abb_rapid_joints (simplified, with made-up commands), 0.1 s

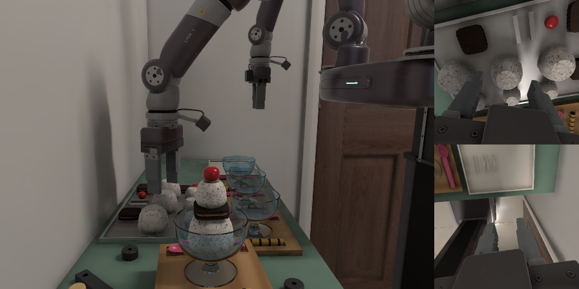R joints 34 0 41 119 0 20 -40, 275 -333 220, 0 0 -100, 11 -99 0, 30. L joints -15 58 31 52 0 39 -7, 539 59 74, 0 -1 -100, -38 -93 0, 68. Torso joints 808. Base. Camera 448 701 272, -3 -98 -18, -100 3 1
T_ROB_R: MoveAbsJ [33.8,0.5,40.6,119.0,-0.5,20.0,-39.7], v10, fine, tool0;
T_ROB_R: g_MoveTo 30.2;
T_ROB_L: MoveAbsJ [-15.0,58.1,30.5,51.7,0.5,39.4,-7.5], v10, fine, tool0;
T_ROB_L: g_MoveTo 67.9;
Set_torso [807.8];
Set_base [0.0,0.0,0.0];

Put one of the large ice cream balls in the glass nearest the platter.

T_ROB_L: MoveAbsJ [-14.9,60.5,30.4,50.4,0.5,38.4,-7.5], v100, fine, tool0;
Set_base [-0.1,-0.1,0.0];
